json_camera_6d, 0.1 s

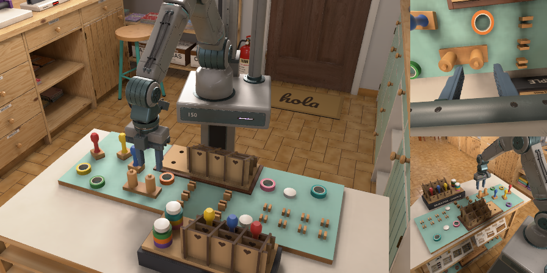R -153 76 1096, 0 83 56, 93 21 -31, 46. Base. Camera 1592, 0 -83 -55
{"arm": {"position": [-0.153, 0.076, 1.096], "rotation": [0.376, -0.516, 0.770, 0.927, 0.206, -0.314], "gripper": 0.046}, "base": [0.000, 0.000, 0.000]}

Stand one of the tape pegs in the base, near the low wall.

{"arm": {"position": [-0.158, 0.078, 1.096], "rotation": [0.367, -0.509, 0.779, 0.930, 0.206, -0.304], "gripper": 0.046}, "base": [0.000, 0.000, 0.000]}
